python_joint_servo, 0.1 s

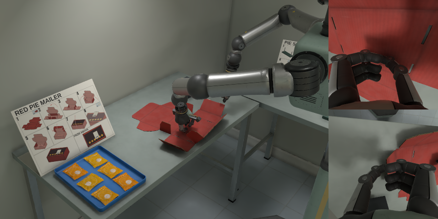R joints 93 47 -124 97 -48 8 51, 513 -243 78, 0 24 -97, 3 97 24, 0, tips 0 1 145, 23 11 108, 0 11 108, -23 11 108. L joints 75 20 -109 67 -47 10 50, 589 49 14, 1 -36 -93, 0 93 -36, 0, tips 0 -3 142, 23 -11 108, 0 -11 108, -23 -11 108. Torso joints 815. Base. Camera -124 1383 1051, 46 -72 -52, -84 -55 2
right.servo_j([1.627, 0.821, -2.161, 1.691, -0.837, 0.133, 0.889])
right.gripper.move(0.000)
right.move_thumb(0.000, 0.001, 0.145)
right.move_index(0.023, 0.011, 0.108)
right.move_middle(0.000, 0.011, 0.108)
right.move_ring(-0.023, 0.011, 0.108)
left.servo_j([1.317, 0.344, -1.903, 1.167, -0.814, 0.173, 0.871])
left.gripper.move(0.000)
left.move_thumb(0.000, -0.003, 0.142)
left.move_index(0.023, -0.011, 0.108)
left.move_middle(0.000, -0.011, 0.108)
left.move_ring(-0.023, -0.011, 0.108)
torso.move(0.815)
base.move(0.000, 0.000, 0.000)

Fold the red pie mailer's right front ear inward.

right.servo_j([1.606, 0.852, -2.131, 1.823, -0.860, 0.002, 1.088])
right.move_thumb(0.000, -0.001, 0.145)
right.move_index(0.023, 0.011, 0.109)
right.move_ring(-0.023, 0.011, 0.109)
left.servo_j([1.291, 0.316, -1.921, 1.116, -0.806, 0.179, 0.858])
left.gripper.move(0.029)
left.move_thumb(0.000, 0.035, 0.154)
left.move_middle(0.000, -0.012, 0.109)
torso.move(0.814)
